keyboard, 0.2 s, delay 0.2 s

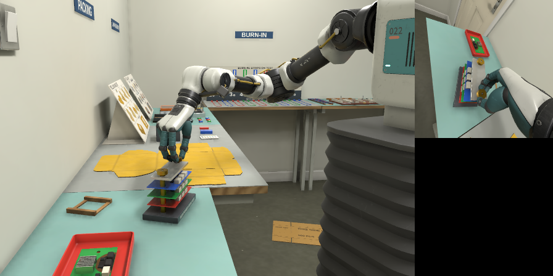R -78 261 922, 1 100 1, -62 1 -79, 17, tips 15 31 124, 24 63 125, 5 64 125, -10 41 57, -21 40 52. Base. Camera 1190, 0 22 97, 100 0 0

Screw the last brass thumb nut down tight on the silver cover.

> e17 x15 little 0 1 -1
